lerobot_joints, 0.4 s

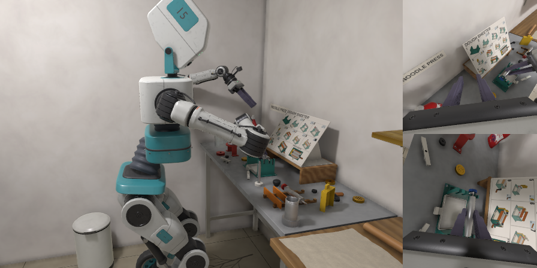R joints 67 25 -84 110 -142 64 -12, 501 52 83, 51 42 -75, 80 7 59, 23. L joints 105 80 -89 111 -81 59 0, 533 313 293, 60 -37 -71, -52 -85 0, 40. Torso joints 257. Base. Camera 0 -1262 536, 15 96 -24, 99 -15 -1
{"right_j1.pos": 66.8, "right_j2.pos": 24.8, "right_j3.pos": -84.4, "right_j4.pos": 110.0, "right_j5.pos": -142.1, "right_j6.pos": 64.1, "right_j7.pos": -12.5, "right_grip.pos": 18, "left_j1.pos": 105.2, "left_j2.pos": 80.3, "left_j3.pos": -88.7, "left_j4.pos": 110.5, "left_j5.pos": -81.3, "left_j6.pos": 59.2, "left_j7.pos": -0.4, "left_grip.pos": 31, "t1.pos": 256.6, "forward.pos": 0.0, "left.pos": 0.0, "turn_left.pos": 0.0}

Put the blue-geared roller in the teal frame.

{"right_j1.pos": 65.6, "right_j2.pos": 24.8, "right_j3.pos": -85.0, "right_j4.pos": 109.3, "right_j5.pos": -143.6, "right_j6.pos": 63.0, "right_j7.pos": -12.4, "right_grip.pos": 0, "left_j1.pos": 105.2, "left_j2.pos": 80.3, "left_j3.pos": -88.7, "left_j4.pos": 110.6, "left_j5.pos": -81.3, "left_j6.pos": 59.2, "left_j7.pos": -0.4, "left_grip.pos": 31, "t1.pos": 256.7, "forward.pos": 0.0, "left.pos": 0.0, "turn_left.pos": 0.0}
